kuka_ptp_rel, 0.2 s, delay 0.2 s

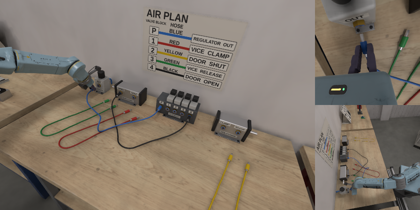R joints -49 64 -43 62 -112 -47 -11, 713 388 59, 44 23 -87, 42 -91 -3, 13. Torso joints 480. Base. Camera 446 -423 571, 56 57 -60, 75 -65 8

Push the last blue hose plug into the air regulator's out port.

PTP_REL {A1 0.57, A2 0.77, A3 -0.15, A4 -2.00, A5 -0.17, A6 -0.97, A7 1.35}
GRIP(0.0)
